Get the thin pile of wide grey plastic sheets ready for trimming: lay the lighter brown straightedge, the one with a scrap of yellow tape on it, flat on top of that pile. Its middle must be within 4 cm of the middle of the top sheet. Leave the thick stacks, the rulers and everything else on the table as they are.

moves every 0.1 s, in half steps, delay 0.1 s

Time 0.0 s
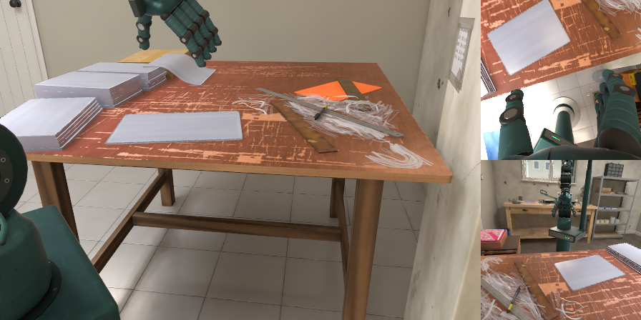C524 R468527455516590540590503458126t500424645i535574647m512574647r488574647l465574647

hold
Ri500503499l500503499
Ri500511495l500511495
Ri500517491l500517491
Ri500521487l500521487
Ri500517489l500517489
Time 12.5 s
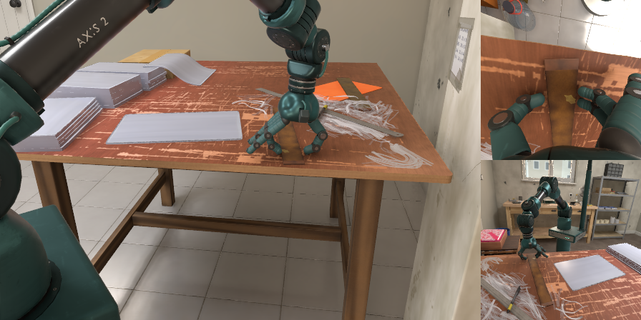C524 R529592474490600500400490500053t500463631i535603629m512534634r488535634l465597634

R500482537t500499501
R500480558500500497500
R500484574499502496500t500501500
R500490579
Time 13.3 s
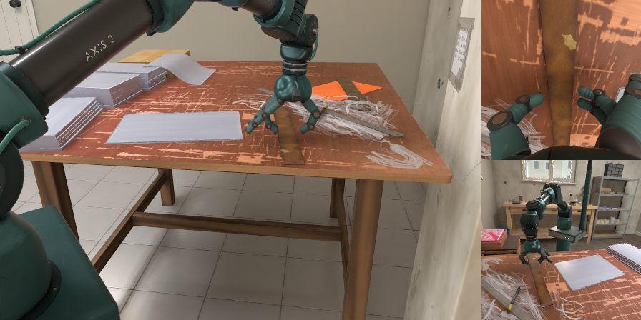C524 R529588503495600499400495501053t500463632i535603629m512534634r488535634l465596635

R500510561502500496500
R499512548502500496500
R501514531500500497500
R500512516
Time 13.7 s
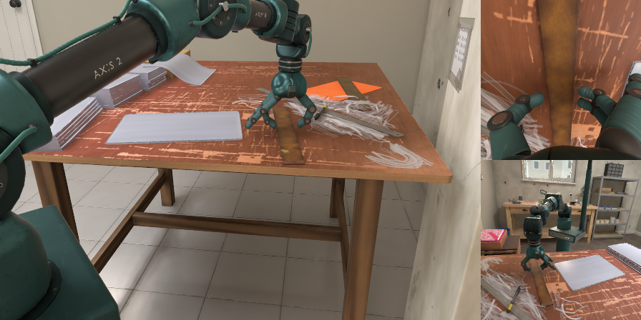C524 R529590513497600500400497501053t500463632i535603629m512534634r488535634l465596635

R500506506
hold
hold
hold
R500504500
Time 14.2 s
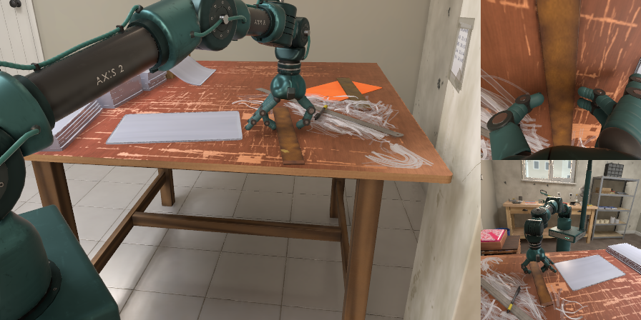C524 R529591514498600500400498501053t500463632i535603629m512534634r488535634l465596635

R498508501
R498510501
R500510500
hold
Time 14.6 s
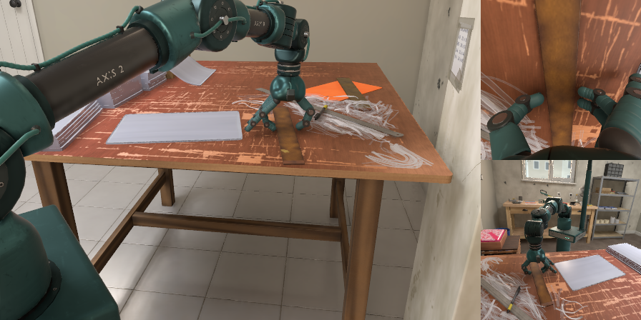C524 R529593514498600500400498501053t500463632i535603629m512534634r488535634l465596635

R500504500
hold
Rt500503497m500497497r500496497l500507494
Rt500505497m500495497r500495497
Rr500495497
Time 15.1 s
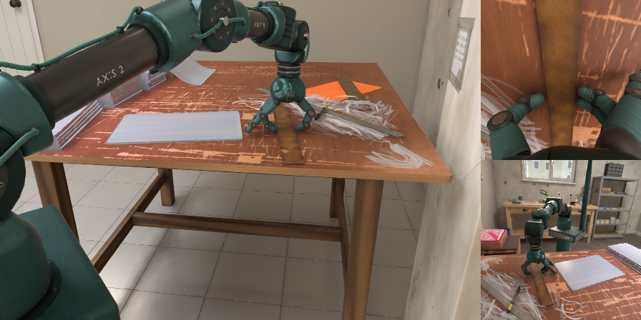C524 R529593514498600500400498501050t500465630i535603629m512533633r488533633l465597634

Rm500496499r500496499
Rm500497499r500496499
Rm500494499r500495500
Rt500503501m500499500r500499500
Rt500502501
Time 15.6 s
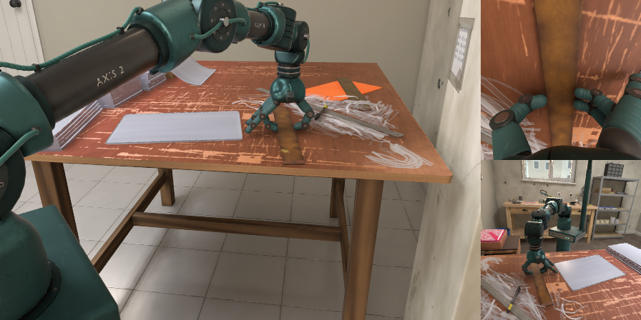C524 R529593514498600500400498501042t500469629i535603629m512528631r488528631l465600631

Rt500509498i500497502m500494498r500494498l500501499
Rt500515494i500494505m500488495r500488495l500498502
Rt500520491i500494505m500483493r500483493l500495504
Ri500494505l500493506
Ri500494505l500493505
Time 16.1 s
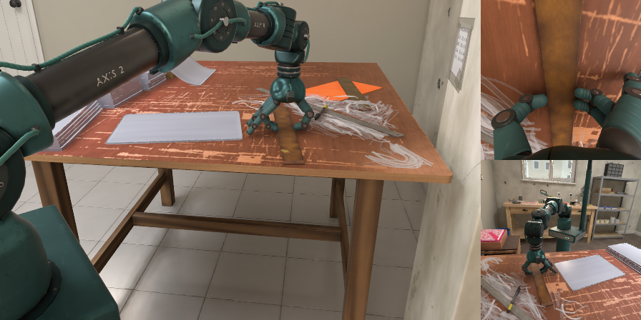C524 R529593514498600500400498501041t500469629i535596634m512529631r488529631l465596635

Ri500493505l500493505
Ri500493504l500494504
Ri500493504l500493504
Rt500520490i500493504
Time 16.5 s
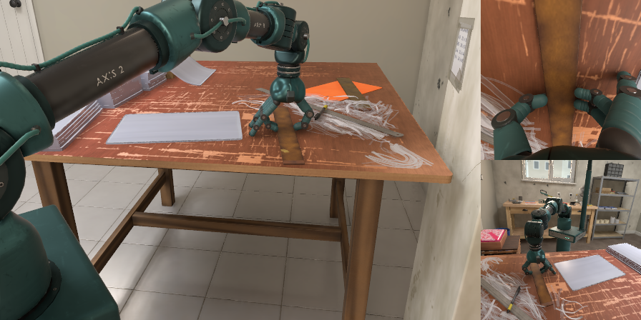C524 R529593514498600500400498501041t500469629i535590638m512528631r488528631l465591639

hold
Ri500493504l500493504
R500500500
R500498500
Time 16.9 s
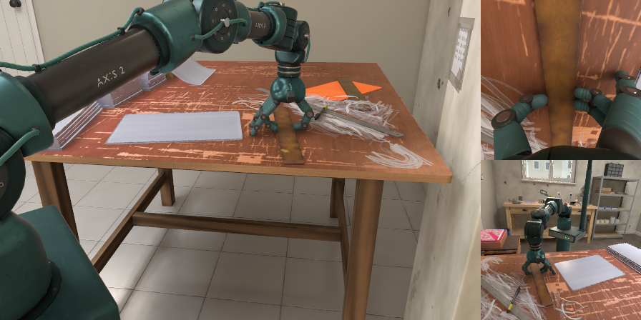C524 R529593514497600500400497501041t500469630i535588640m512528631r488528631l465588640

R500496500i500493504l500493504
R503494500
R503488500
R498484501i500493504l500494503
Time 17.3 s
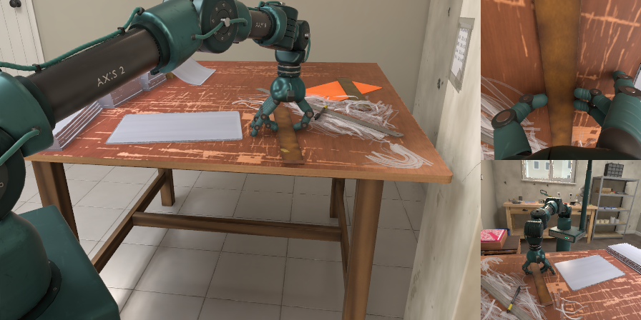C524 R529592514497600500400497501041t500469630i535584642m512528631r488528631l465584642

R488478505
R475472508t500521488i500495502l500496502
R458470510500498500500l500496502
R440470510
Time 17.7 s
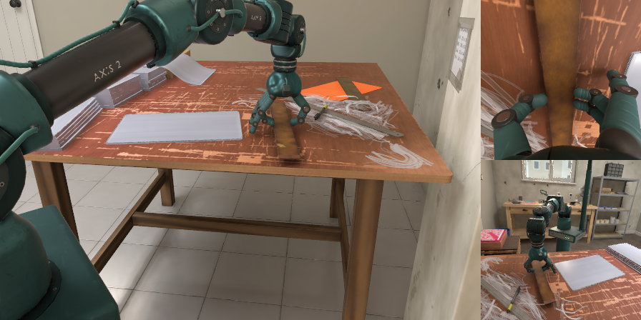C524 R522588515497600500400497500041t500469630i535578645m512528631r488528631l465579645

R424472513
R411474516500498503500
R404482517
R401486517500498503500
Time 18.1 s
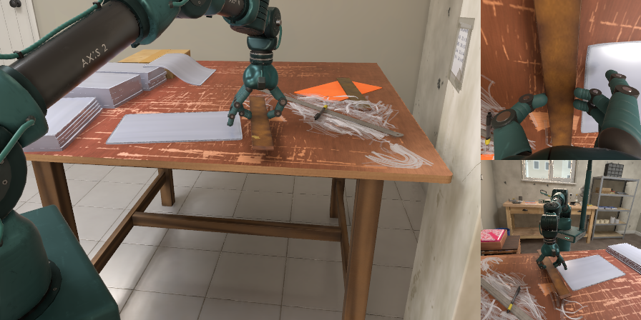C524 R503584519496600500400496499041t500469630i535578645m512528631r488528631l465578645

R398490517500496503500
R400492515501496504500
R397494518
R399498518500498503500
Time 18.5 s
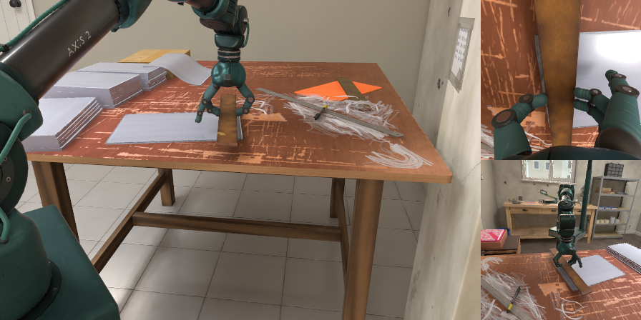C524 R484584522494600500400494498041t500469630i535578645m512528631r488528631l465578645

R401500517498498504500
R405504516500498506500
R415508515
R428510512500498503500
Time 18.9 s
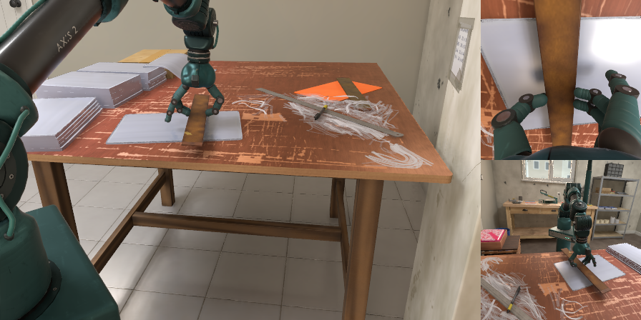C524 R462586526492600500400492496041t500469630i535578645m512528631r488528631l465578645

R444512509
R458514507500498503500
R474514504
R487512503
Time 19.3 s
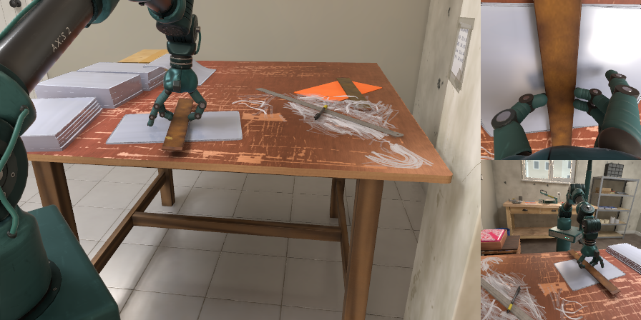C524 R454590527490600499401490495041t500469630i535578645m512528631r488528631l465578645

R496508501
R500504500
hold
hold
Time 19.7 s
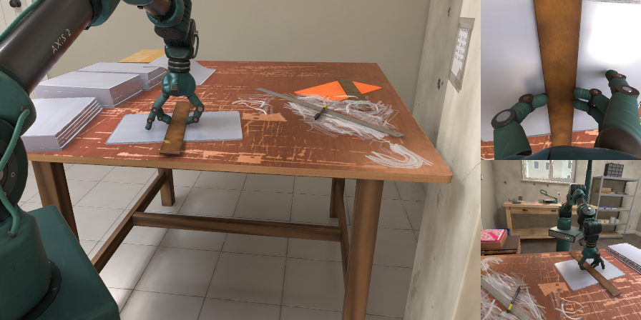C524 R454591527490600499401490495041t500469630i535578645m512528631r488528631l465578645

R500502500t500520488i500501500m500485494r500485494l500501499
Rt500512494i500510495m500492498r500492498l500509495
Rt500501500i500517491m500501501r500501501l500517490
Rt500494502i500518489m500506502r500506502l500518489
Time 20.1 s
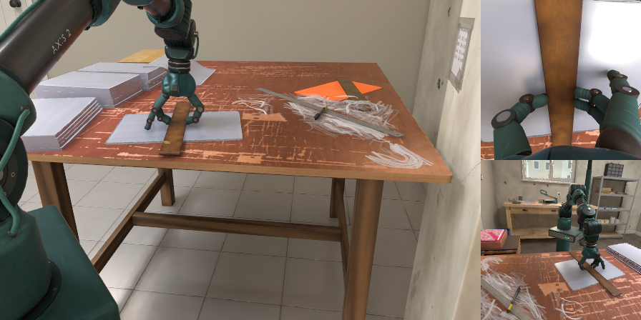C524 R454592527490600499401490495040t500470629i535586641m512528632r488528632l465586641

Rt500492503i500514490m500507502r500507502l500513491
Rt500492503i500506495r500506502l500510492
Rt500496501i500505496m500502500r500502500
Ri500504497
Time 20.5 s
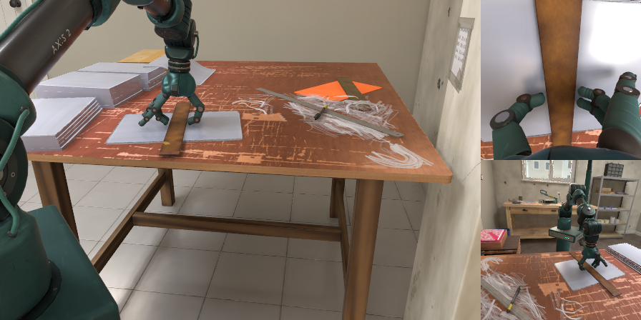C524 R454592527490600500401490495052t500464631i535596635m512535634r488534634l465600631

R502498499i500504497
R502490499i500504496l500501499
R500478500502500499500
R499466498506500498500i500504497
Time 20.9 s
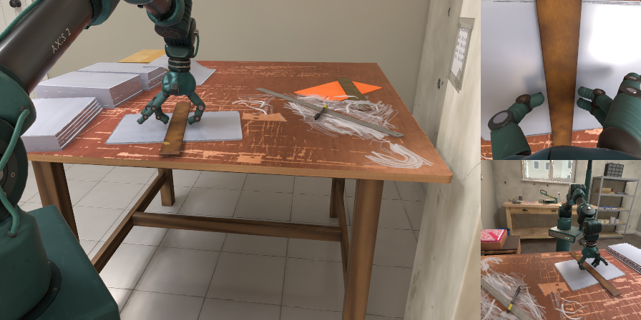C524 R454588527491600500401491495052t500464632i535599632m512534634r488534634l465602629

R498452494512500495500t500497504m500503504r500503504
R497436484520500493500t500494508m500506508r500506508
R493426474529502491500t500491512i500501499m500505510r500505510
R492426460535502488500t500489510m500509509r500510509
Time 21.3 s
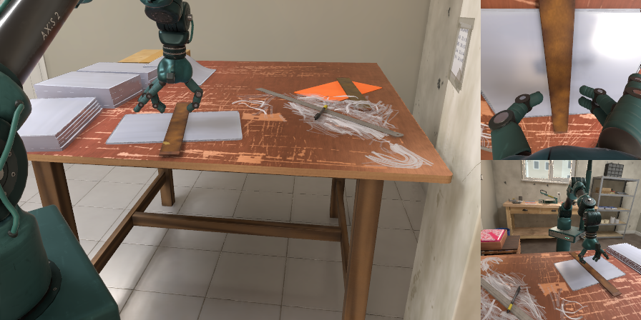C524 R453575524496598518400497495066t500457640i535603629m512541643r488541643l465602629

R489434451535502486500t500489506m500510505r500511505
R489442441535502486500r500508503
R486454438535502488500m500505501r500504501
R489468441532502488500t500499500
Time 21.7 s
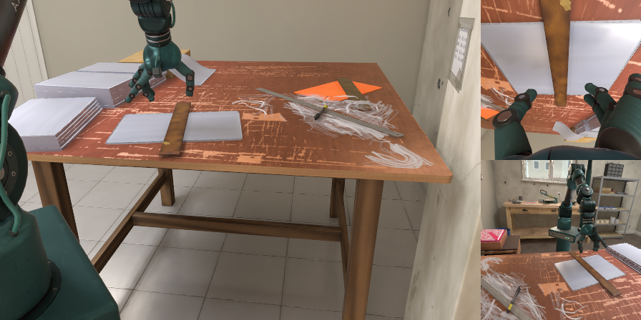C524 R451564513505592540400507497085t500447645i535602629m512549646r488550647l465602629

R491480453526500491500
R494486468519500494500
R497492481512500495500
hold
